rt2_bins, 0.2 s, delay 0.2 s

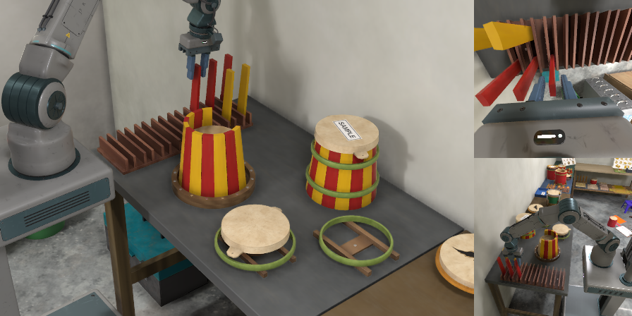R 606 139 161, -11 6 -99, -99 4 11, 32. Camera -479 -1368 1071, 53 65 -54, 78 -63 1

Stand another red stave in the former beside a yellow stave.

0 128 128 129 128 128 128 255
